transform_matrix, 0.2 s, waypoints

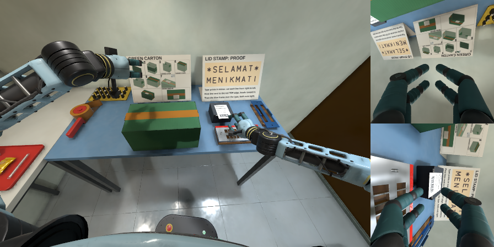R 579 -196 113, 85 28 -44, 41 14 90, 32, tips 18 -24 131, 19 24 131, -19 24 131, -19 -24 131. L 568 238 371, 89 -16 -42, 17 98 0, 12, tips 19 14 131, 19 -14 131, -19 -13 131, -19 14 131. Base. Head 6 49. Camera 131 8 580, 65 6 -75, 10 -100 0
right matrix: -0.315 0.414 0.854 0.579 0.949 0.140 0.282 -0.196 -0.003 0.899 -0.437 0.113; gripper: 0.032; thumb: 0.018 -0.024 0.131; index: 0.019 0.024 0.131; middle: -0.019 0.024 0.131; ring: -0.019 -0.024 0.131
left matrix: -0.414 0.174 0.894 0.568 0.074 0.985 -0.158 0.238 -0.907 0.001 -0.420 0.371; gripper: 0.012; thumb: 0.019 0.014 0.131; index: 0.019 -0.014 0.131; middle: -0.019 -0.013 0.131; ring: -0.019 0.014 0.131
base: 0.000 0.000 0.000
head: 0.098 0.851

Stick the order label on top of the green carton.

right matrix: -0.317 0.410 0.855 0.599 0.948 0.153 0.278 -0.194 -0.017 0.899 -0.438 0.093; index: 0.019 0.025 0.131; ring: -0.019 -0.025 0.131
left matrix: -0.414 0.174 0.894 0.568 0.074 0.985 -0.158 0.238 -0.907 0.001 -0.420 0.370; thumb: 0.019 0.013 0.131; index: 0.019 -0.013 0.131; middle: -0.019 -0.014 0.131
head: 0.101 0.851
